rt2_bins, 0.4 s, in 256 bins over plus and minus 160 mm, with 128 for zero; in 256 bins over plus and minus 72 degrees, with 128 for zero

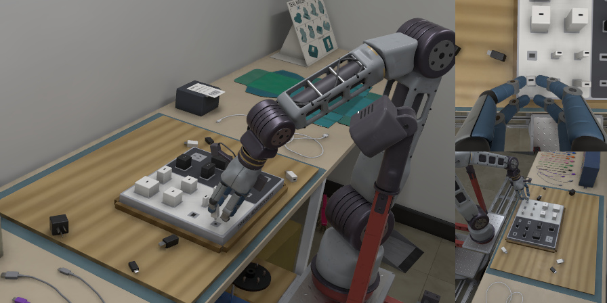R 577 225 95, 33 -1 -94, 4 -100 2, 13, tips 18 -14 146, 18 15 147, -18 11 146, -18 -10 146. Base. Camera 109 1213 789, 39 -81 -45, -87 -48 11

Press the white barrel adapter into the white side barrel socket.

0 127 127 127 128 124 125 255 128 128 128 128 128 128 128 128 128 128 127 128 128 128 128
